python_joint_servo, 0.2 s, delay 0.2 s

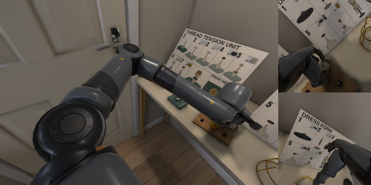R joints 95 67 -66 94 -108 95 -107, 592 -162 227, 0 0 -100, 88 -48 0, 96, tips 17 -13 122, 29 106 123, 6 107 125, -18 107 121. L joints 80 55 -86 114 50 -57 73, 590 20 19, -1 -1 -100, -95 31 0, 13, tips 17 -26 107, 26 -67 108, 6 -44 68, -13 -40 60. Torso joints 469. Camera 105 62 470, 49 55 -67, 75 -66 0
right.servo_j([1.659, 1.169, -1.151, 1.642, -1.893, 1.665, -1.863])
right.gripper.move(0.096)
right.move_thumb(0.017, -0.013, 0.122)
right.move_index(0.029, 0.106, 0.123)
right.move_middle(0.006, 0.107, 0.125)
right.move_ring(-0.018, 0.107, 0.121)
left.servo_j([1.394, 0.957, -1.510, 1.982, 0.870, -0.996, 1.268])
left.gripper.move(0.013)
left.move_thumb(0.017, -0.026, 0.107)
left.move_index(0.026, -0.067, 0.108)
left.move_middle(0.006, -0.044, 0.068)
left.move_ring(-0.013, -0.040, 0.060)
torso.move(0.469)

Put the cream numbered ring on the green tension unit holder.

right.servo_j([1.659, 1.170, -1.150, 1.644, -1.892, 1.665, -1.863])
left.servo_j([1.423, 0.978, -1.483, 2.002, 0.921, -1.021, 1.247])
left.gripper.move(0.000)
left.move_thumb(0.018, -0.032, 0.106)
left.move_index(0.026, -0.062, 0.106)
left.move_middle(0.006, -0.044, 0.064)
left.move_ring(-0.013, -0.041, 0.058)
